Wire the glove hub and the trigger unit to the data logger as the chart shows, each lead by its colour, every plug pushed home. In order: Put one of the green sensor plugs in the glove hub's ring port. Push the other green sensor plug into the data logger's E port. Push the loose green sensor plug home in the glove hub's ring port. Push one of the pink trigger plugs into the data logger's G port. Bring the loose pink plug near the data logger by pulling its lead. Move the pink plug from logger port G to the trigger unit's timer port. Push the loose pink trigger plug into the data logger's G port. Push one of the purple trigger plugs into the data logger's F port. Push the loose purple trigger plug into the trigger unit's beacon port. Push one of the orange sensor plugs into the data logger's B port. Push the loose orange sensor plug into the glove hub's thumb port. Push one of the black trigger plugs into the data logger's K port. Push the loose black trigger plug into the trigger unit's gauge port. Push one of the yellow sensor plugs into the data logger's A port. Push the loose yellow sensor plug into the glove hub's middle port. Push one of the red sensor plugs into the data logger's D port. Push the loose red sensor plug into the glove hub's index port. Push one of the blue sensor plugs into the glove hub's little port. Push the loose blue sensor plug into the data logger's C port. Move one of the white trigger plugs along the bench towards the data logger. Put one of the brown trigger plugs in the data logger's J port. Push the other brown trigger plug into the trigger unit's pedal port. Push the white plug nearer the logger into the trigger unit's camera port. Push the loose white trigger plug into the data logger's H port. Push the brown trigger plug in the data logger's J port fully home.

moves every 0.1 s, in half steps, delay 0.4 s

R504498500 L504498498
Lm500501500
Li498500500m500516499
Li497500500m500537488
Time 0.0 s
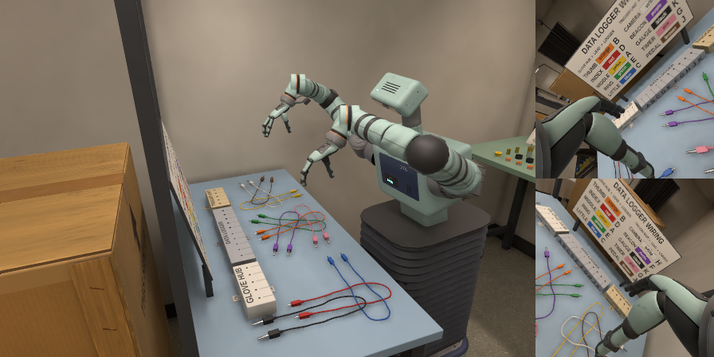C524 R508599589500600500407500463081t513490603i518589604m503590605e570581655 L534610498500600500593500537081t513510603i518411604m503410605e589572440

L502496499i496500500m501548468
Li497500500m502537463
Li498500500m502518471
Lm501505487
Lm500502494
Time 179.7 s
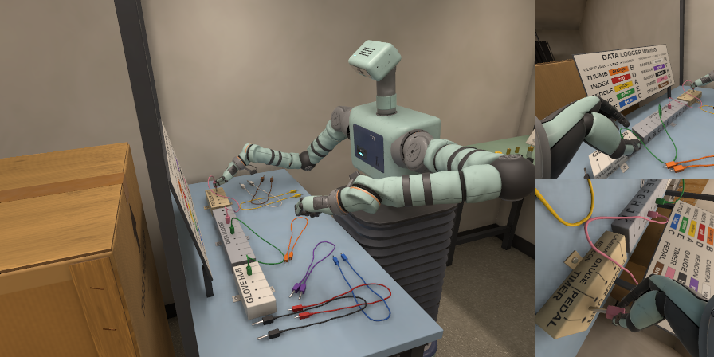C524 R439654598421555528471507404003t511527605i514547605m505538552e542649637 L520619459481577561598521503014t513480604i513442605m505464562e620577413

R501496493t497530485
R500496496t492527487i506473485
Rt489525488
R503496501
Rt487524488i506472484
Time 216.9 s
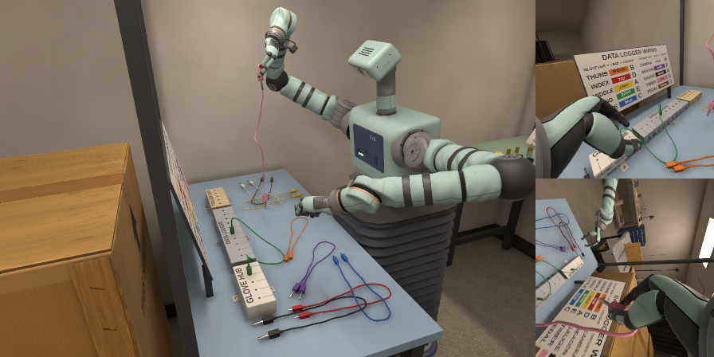C524 R494536541443582494506496400002t519529605i513550605m506538553e510551617 L520619459481577561598521503014t513480604i513442605m505464562e621577414

hold
hold
hold
hold
hold
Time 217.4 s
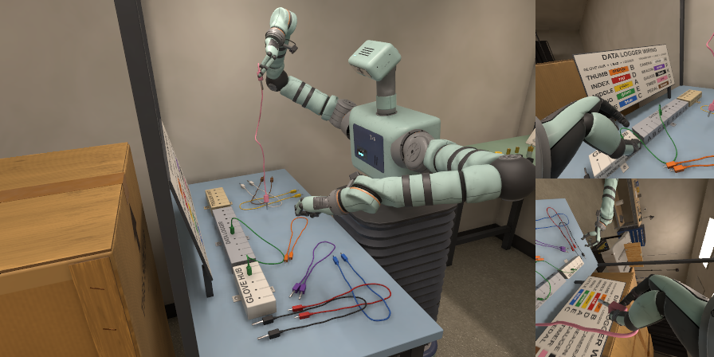C524 R494536541443582494506496400003t516528605i514550605m506538553e510551617 L520619459481577561598521503014t513480604i513442605m505464562e621577414

hold
hold
hold
hold
hold
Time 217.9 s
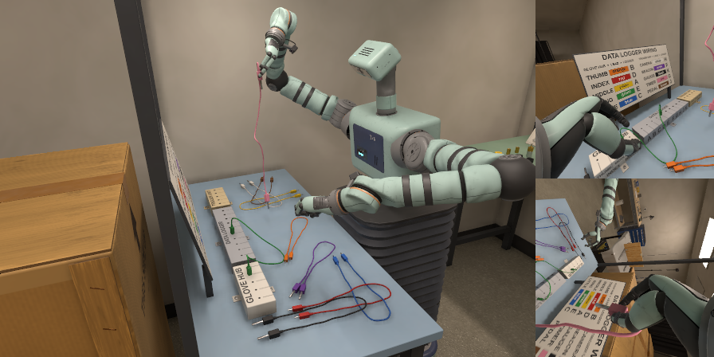C524 R494536541443582494506496400003t513528604i514550605m506538553e510551617 L520619459481577561598521503014t513480604i513442605m505464562e621577414

hold
hold
hold
hold
hold
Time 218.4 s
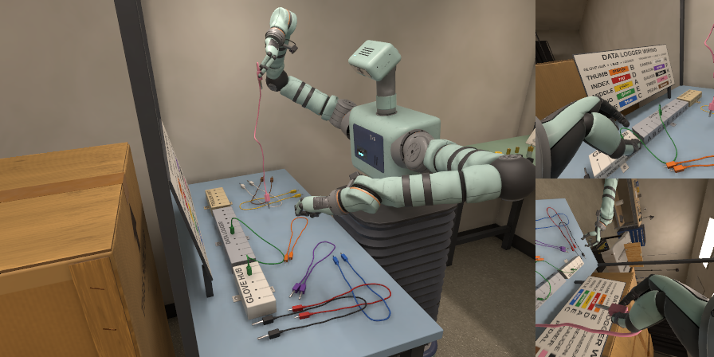C524 R494536541443582494506496400003t513528604i514549605m506538553e510551617 L520619459481577561598521503014t513480604i513442605m505464562e621577414

hold
R504502494
R506506482501498497500
R507514465503498497500
R509520449503498497500
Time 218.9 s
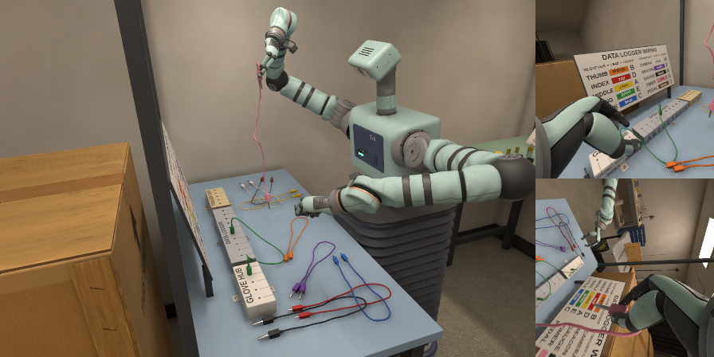C524 R494536541443582494506496400003t513528604i514549605m506538553e510551617 L520619459481577561598521503014t513480604i513442605m505464562e621577414

R511524442501496497500
R512526441500496496500
R512526441502496495500t503522492i503480491
R513526447503496497500
R511526469503498497500
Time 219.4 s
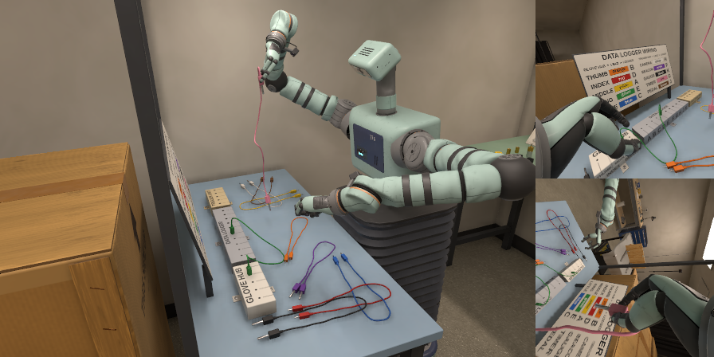C524 R495540531445583494508498400003t513528604i514549605m506538553e508552608 L520619459481577561598521503014t513480604i513442605m505464562e621577414

R507526497
R506526534500500496500e490524528
R504528568502502495500e492526555
R502528584503504497500e498524568
R503528585504504494500
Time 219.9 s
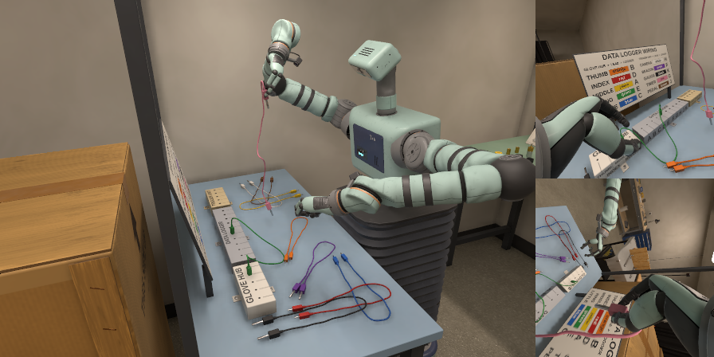C524 R498549518449586496510501401003t513528605i514550605m506538553e507554601 L520619459481577561598521503014t513480604i513442605m505464562e621577414

R502532584504506494500
R499538582505506496500
R494546585504506494500
R490552586502508495500
R488556587503510497500t504522491
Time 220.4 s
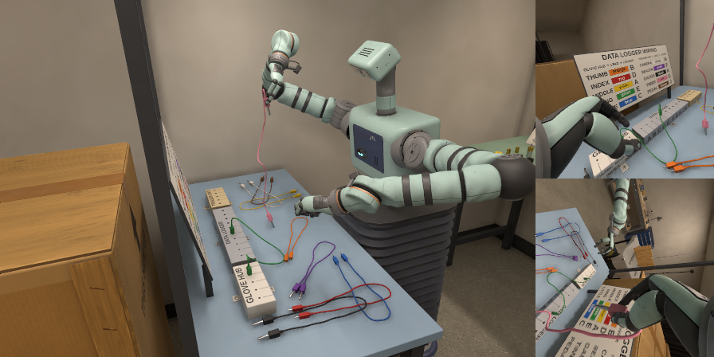C524 R498557536452588498507502400003t513528605i514550605m506538553e507561620 L520619459481577561598521503014t513480604i513442605m505464562e621577414

R490558586503510497500e537546580
R489558584502508495500e548544580
R486560581502508495500e558536578
R481564575503510497500e558534567
R473568565503510501500
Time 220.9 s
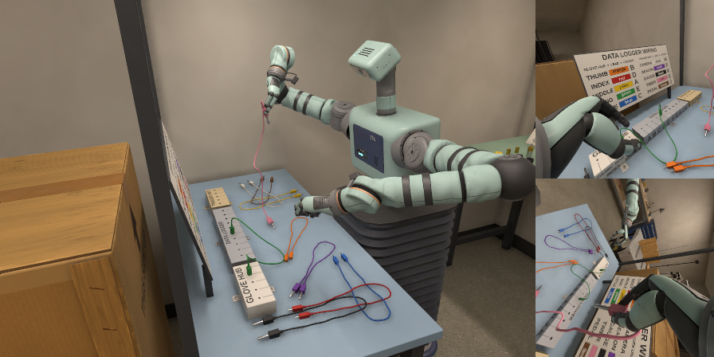C524 R496572559455589503500504400003t513528605i514550605m506538553e515573644 L520619459481577561598521503014t513480604i513442605m505464562e621577413

R463574552500508504500
R455576542499508507500
R451580538497508510500e523568519
R450580536498508512500e518580512
R450580536497510510500e518580506
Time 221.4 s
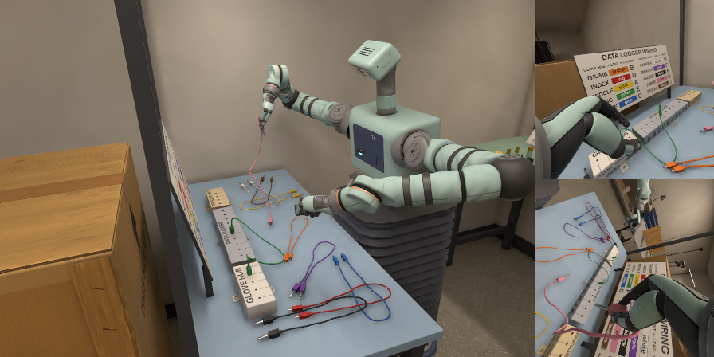C524 R490591579456590507492504400003t514528605i514550605m506538553e531583662 L520618459481577561598521503014t513480604i513442605m505464562e621577413

R451580538497510510500e520580502
R450580536500510511500e517582495
R449580534500508511500
R448578532499508509500
R449572528499508509500
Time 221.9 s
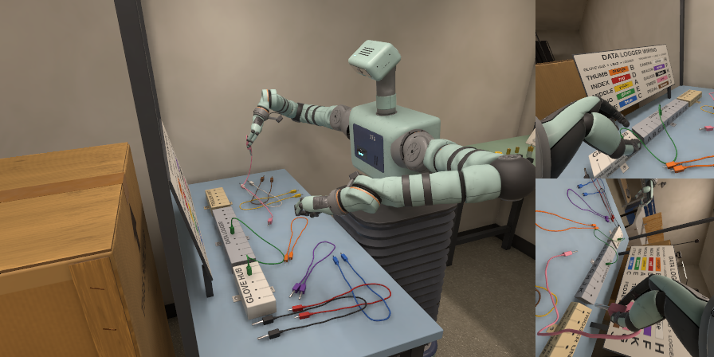C524 R475614590449586508484499401003t514528605i514550605m506538553e538604665 L520619459481577561598521503014t513480604i513442605m505464562e620577413

R449560517502508510500
R447548507504506509500
R445538499503504507500
R445534497504504505500e472532459
R445532497504502505500
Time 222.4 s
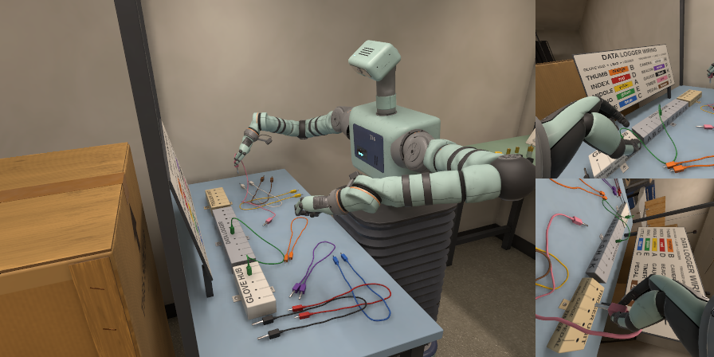C524 R460635599443581511477497403003t514528605i514550605m506538553e541622661 L520619459481577561598521503014t513480604i513442605m505464562e621577413

R450532495504502505500
R460528493
R471520492502502504500
R482512494
R491506495
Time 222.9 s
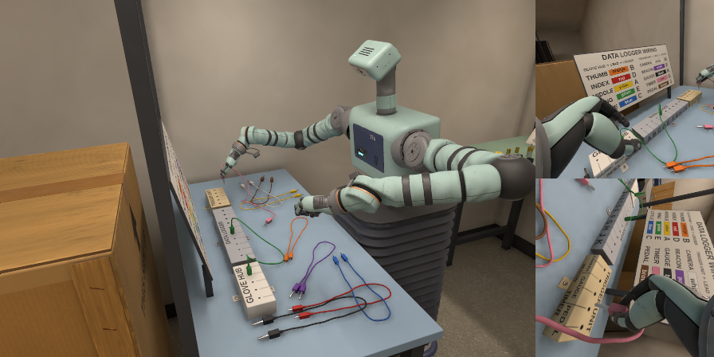C524 R444647600439578516474499403003t514528605i514550605m506538553e535630651 L520619459481577561598521503014t513480604i513442605m505464562e621577413

R497502497
hold
hold
hold
hold
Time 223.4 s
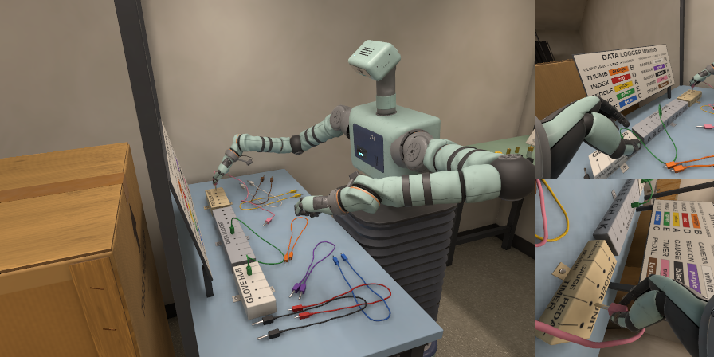C524 R438652598438577517473500404003t514528605i514550605m506538553e532632648 L520619459481577561598521503014t513480604i513442605m505464562e621577413

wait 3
R504498500
R505502502501500502500
R505504502500500504500
R505506502500500504500
R501504502
R498504501
R497506499
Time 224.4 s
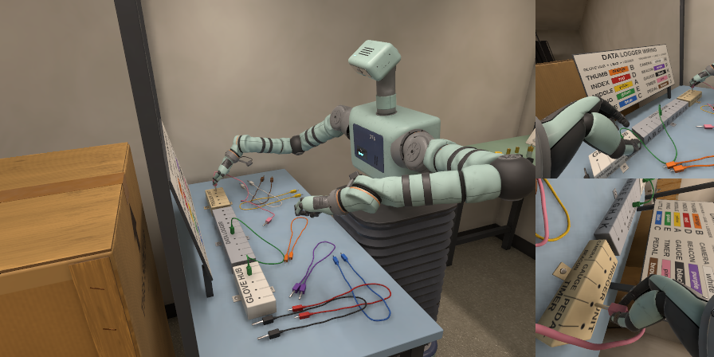C524 R438653598437576517473500404003t514528605i514550605m506538553e533633648 L520619459481577561598521503014t513480604i513442605m505464562e621577413

R497506499
R500504500
R503504501
hold
hold
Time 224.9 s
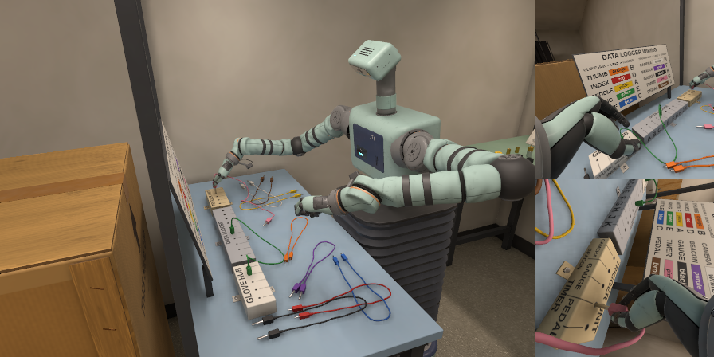C524 R438655598436575518473499404003t514528605i514550605m506538553e533634647 L520619459481577561598521503014t513480604i513442605m505464562e621577413

hold
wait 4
R503502501t505531484i505472484
R503508501t506535481i506468481
R503512501t506536480i507467480
R503514501
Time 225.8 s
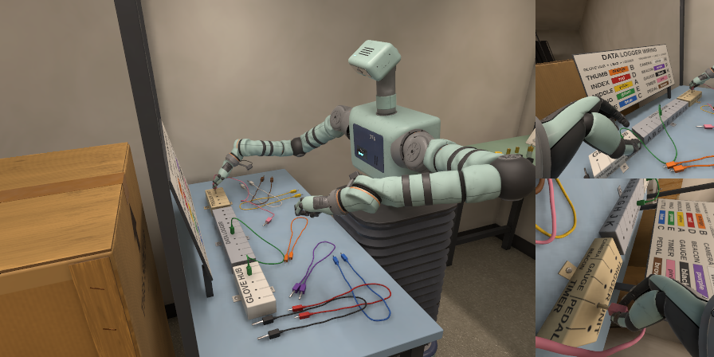C524 R438656598436575518473499404003t514528605i514550605m506538553e534634647 L520619459481577561598521503014t513480604i513442605m505464562e621577413

R502518504
R500520504
R502522504
R502526504
R499526503
